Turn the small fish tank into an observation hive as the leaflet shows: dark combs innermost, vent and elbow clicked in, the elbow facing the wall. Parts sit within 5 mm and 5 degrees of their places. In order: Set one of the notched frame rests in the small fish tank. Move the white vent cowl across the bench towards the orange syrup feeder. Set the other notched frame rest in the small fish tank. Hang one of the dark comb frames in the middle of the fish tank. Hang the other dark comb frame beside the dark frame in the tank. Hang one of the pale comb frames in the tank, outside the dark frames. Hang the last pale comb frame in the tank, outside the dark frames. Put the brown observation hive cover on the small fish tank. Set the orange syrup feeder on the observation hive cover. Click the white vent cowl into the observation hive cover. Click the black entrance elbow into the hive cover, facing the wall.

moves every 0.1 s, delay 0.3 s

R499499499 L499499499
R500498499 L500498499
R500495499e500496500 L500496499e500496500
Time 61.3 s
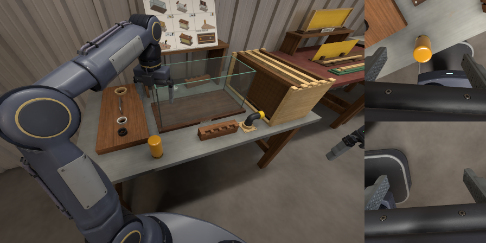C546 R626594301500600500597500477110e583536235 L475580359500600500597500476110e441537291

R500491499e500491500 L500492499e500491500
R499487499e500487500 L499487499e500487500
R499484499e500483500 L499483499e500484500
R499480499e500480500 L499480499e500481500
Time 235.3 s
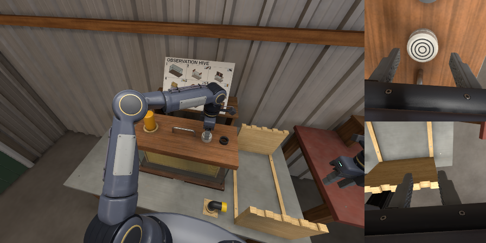C546 R631624296500600500597500476036e587538237 L531630361501600500476500403072e460563328

L502507449
L501515452
L501520452500500500500
L501524455
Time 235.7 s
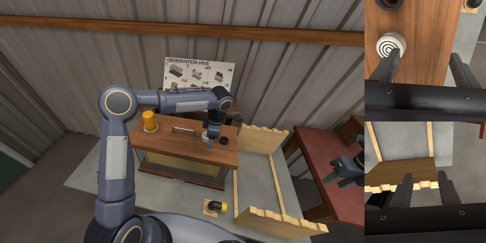C546 R631624296500600500597500476036e587538237 L532628342500600502476502403072e457557322

L501527458500500500497
L501528464
L502530469e513505504
L503534473e517509508
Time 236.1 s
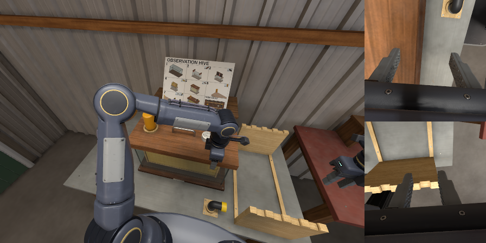C546 R631624296500600500597500476036e587538237 L533638323500600502477502403072e459554319

L503539476499499500500
L504544478
L505546482
L505549485
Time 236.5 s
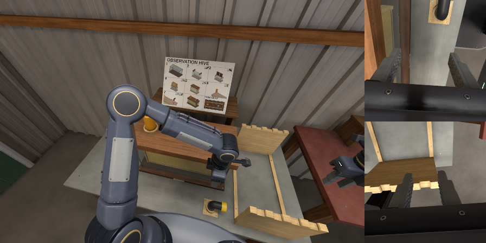C546 R631624296500600500597500476036e587538237 L535654311500600502477502403069e467557322

L505548487499500499500e530525509
L505547488e530527508
L505544490e530526505
L504536492
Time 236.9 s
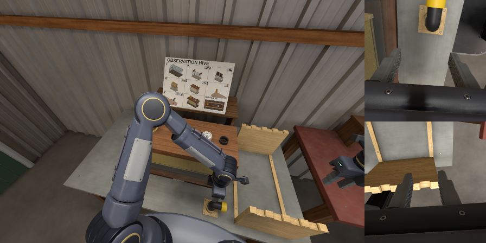C545 R631624296500600500597500476036e587538237 L537675304500600501478501403069e481566325

L502526493500500500500
L500513496
hold
hold
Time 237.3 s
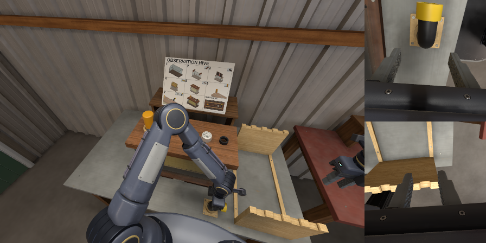C546 R631624296500600500597500476036e587538237 L539691301500600500478500403069e492575326

hold
hold
L500510500
L500520501
L500524501500501500500
